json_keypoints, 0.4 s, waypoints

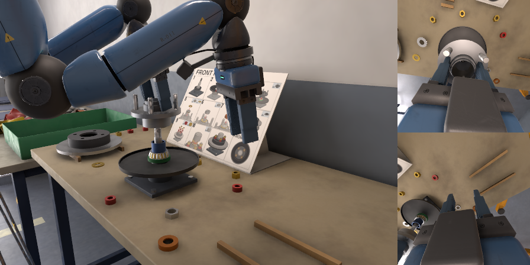R 465 -396 187, 14 -6 -99, -42 -91 -1, 47. L 455 -121 210, 21 0 -98, 0 -100 0, 62. Base. Camera 41 -773 341, 62 74 -26, 76 -65 -2
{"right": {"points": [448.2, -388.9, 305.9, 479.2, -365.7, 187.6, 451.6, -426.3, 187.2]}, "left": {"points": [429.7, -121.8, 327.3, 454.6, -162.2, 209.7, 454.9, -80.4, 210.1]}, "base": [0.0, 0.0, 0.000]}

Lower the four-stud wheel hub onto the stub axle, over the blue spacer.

{"right": {"points": [447.0, -388.4, 306.6, 478.2, -365.0, 188.3, 450.3, -426.1, 187.9]}, "left": {"points": [428.4, -121.2, 286.6, 453.4, -156.7, 169.1, 453.7, -84.9, 169.5]}, "base": [-0.1, 0.0, 0.000]}
